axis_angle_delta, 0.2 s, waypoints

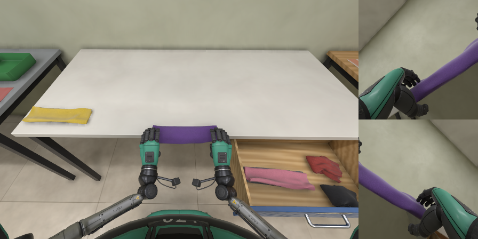R 439 -146 788, 86 1 -50, 50 0 86, 60, tips 15 9 124, 21 84 125, 4 85 125, -12 85 121, -28 87 109. L 444 99 786, 87 1 -49, -49 0 -87, 58, tips 15 -9 124, 21 -84 125, 4 -81 125, -12 -85 122, -27 -87 109. Base. Head 0 49. Camera 104 0 1359, 61 0 -79, 0 -100 0

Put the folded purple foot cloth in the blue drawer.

right position: 0.7 0.0 0.0; rotation: -0.02 1.00 0.09 0.3; gripper: 5.9; thumb: 0.0 0.0 0.0; index: 0.0 0.0 0.0; middle: 0.0 -0.1 0.1; ring: 0.0 0.0 0.0
left position: 0.8 0.0 0.1; rotation: 0.05 0.90 0.44 0.4; gripper: 5.9; thumb: 0.0 0.0 0.0; index: 0.0 0.0 0.0; middle: 0.0 -0.3 0.1; ring: 0.0 0.0 0.0; little: 0.0 0.0 0.0
base: 0.0 0.0 0.0
head: 0.4 -0.1
